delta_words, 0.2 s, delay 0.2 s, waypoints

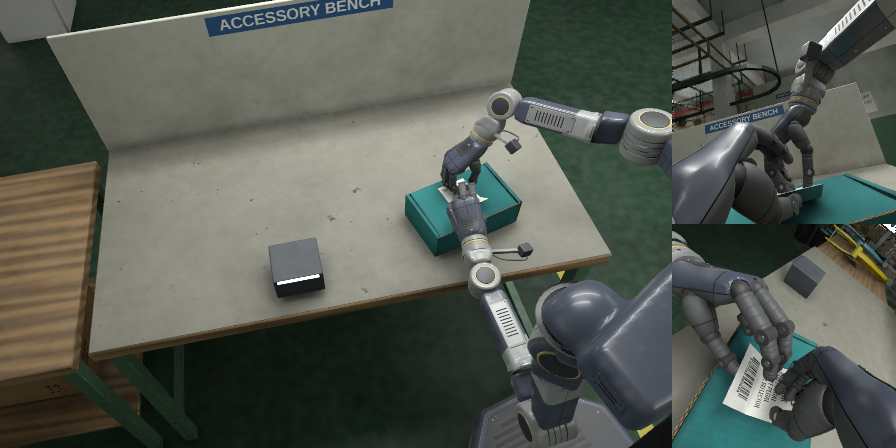R 255 1073 918, 14 99 -8, -96 11 -27, 14, tips 15 32 124, 21 61 125, 4 60 124, -13 62 121, -27 64 109. L 262 1045 865, 15 45 88, 34 82 -47, 35, tips 14 -19 124, 24 -69 126, 7 -69 125, -10 -41 62, -21 -40 56. Base. Camera 1172, -5 79 61, 100 6 0

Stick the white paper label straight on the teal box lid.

R right 3 down 7 tipright 1 open 8t500500500i501509502m500507503r500502501l500500500 L up 1 away 1 tipaway 0 open 1t503501500i500500500m500500500r500499502l500500502 B500501500
